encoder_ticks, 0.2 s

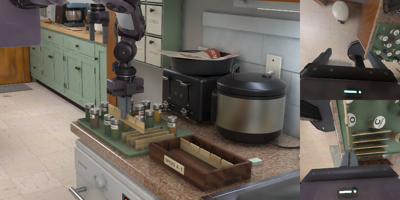R joints 95 71 -121 126 -66 -14 55, 334 -280 114, 0 0 -100, 100 -6 0, 3. L joints 124 41 -126 97 -74 23 142, 510 242 291, 0 0 -100, 0 -100 0, 110. Torso joints 931. Base. Camera -370 -1468 527, 54 80 -25, 83 -55 1
3126,2852,669,3476,1292,1890,2674,3,3458,2512,611,3157,1204,2311,3661,110,931,0,0,2048

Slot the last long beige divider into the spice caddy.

3135,2925,675,3416,1286,1918,2549,0,3458,2512,611,3156,1204,2311,3661,110,931,0,0,2048
